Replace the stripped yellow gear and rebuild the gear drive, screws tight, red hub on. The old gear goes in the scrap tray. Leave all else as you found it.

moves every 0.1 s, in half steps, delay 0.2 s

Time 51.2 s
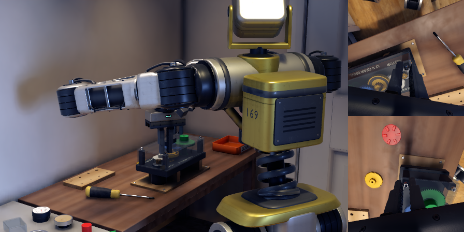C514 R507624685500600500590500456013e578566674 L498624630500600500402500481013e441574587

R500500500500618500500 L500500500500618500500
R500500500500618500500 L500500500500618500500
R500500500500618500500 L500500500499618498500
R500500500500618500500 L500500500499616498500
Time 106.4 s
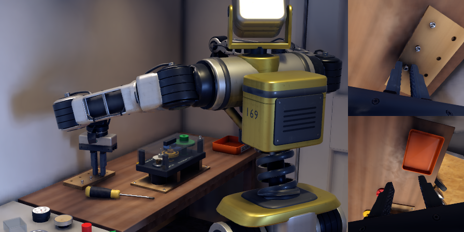C514 R545609732500600500599500486046e593557678 L445649651500600500404500529016e440582580

hold
L500498500
L500486500
L504472501500502500500
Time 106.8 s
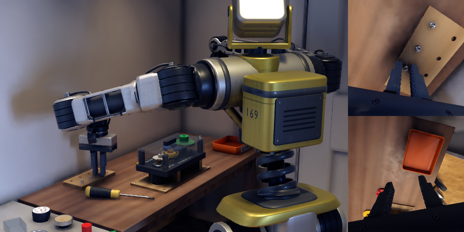C514 R545609732500600500599500486046e593557678 L445649651500600500404500529016e440582580

L516464506500518500500
L529462509500536500500
L549458514500558500500
L567450517498576501500
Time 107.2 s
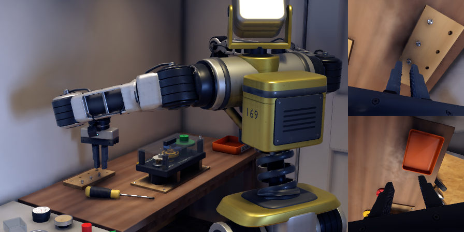C514 R545609732500600500599500486046e593557678 L448641652500600500409500541016e439579581

L578442523498588501500
L585438525500596500500
L587438524500600500500
L587442524500600500500
